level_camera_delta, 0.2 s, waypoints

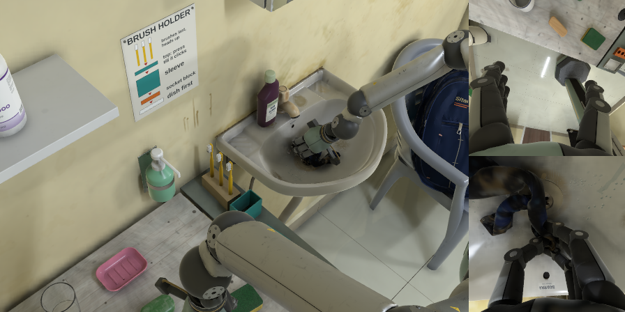R 228 1247 1142, -42 81 41, -71 0 -71, 0, tips 0 -4 144, 23 0 144, 0 13 150, -23 -4 144. L -30 921 383, 0 100 0, 53 0 85, 126, tips 0 76 145, 23 -74 147, 0 -74 147, -23 -74 147. Base. Camera 1259, 1 75 66, 100 -1 0

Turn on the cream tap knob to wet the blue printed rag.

R499500501501500501500t500502499i500502501m500489496r500502501 L500500500500500500500 B500500500
